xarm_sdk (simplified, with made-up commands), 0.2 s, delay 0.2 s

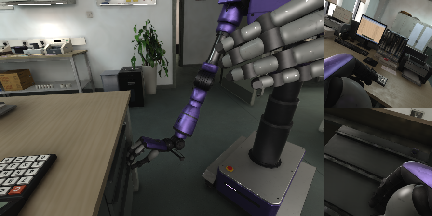R 806 -485 419, 85 -17 -49, 45 -24 86, 17, tips 26 60 218, 41 103 219, 11 103 219, -17 71 116, -38 68 104. L 729 31 1095, 6 -87 -49, -100 -3 -7, 168, tips 26 18 216, 37 -182 218, 7 -183 219, -22 -184 213, -49 -181 180. Camera 1131 188 1141, -59 -68 -44, -75 66 -3
right.set_servo_cartesian([806.2, -484.6, 418.7, 119.9, -7.3, 74.6])
right.set_gripper_position(84)
right.move_thumb(26.3, 60.3, 217.6)
right.move_index(41.3, 103.0, 219.5)
right.move_middle(11.5, 103.0, 218.7)
right.move_ring(-17.1, 70.6, 115.7)
right.move_little(-37.6, 68.4, 104.2)
left.set_servo_cartesian([728.6, 30.8, 1095.4, -171.7, -60.3, -95.6])
left.set_gripper_position(850)
left.move_thumb(26.2, 18.5, 216.2)
left.move_index(36.9, -182.3, 218.3)
left.move_middle(7.0, -182.9, 219.3)
left.move_ring(-21.9, -183.9, 212.8)
left.move_little(-49.1, -180.7, 180.0)

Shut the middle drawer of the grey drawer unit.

right.set_servo_cartesian([816.0, -491.5, 418.3, 120.4, -7.1, 74.1])
right.set_gripper_position(86)
right.move_thumb(26.3, 60.4, 217.6)
right.move_index(41.3, 103.5, 219.7)
right.move_middle(10.7, 104.0, 220.1)
right.move_ring(-17.2, 70.7, 115.2)
right.move_little(-37.5, 69.3, 104.0)
left.set_servo_cartesian([729.0, 30.8, 1095.2, -171.7, -60.3, -95.7])
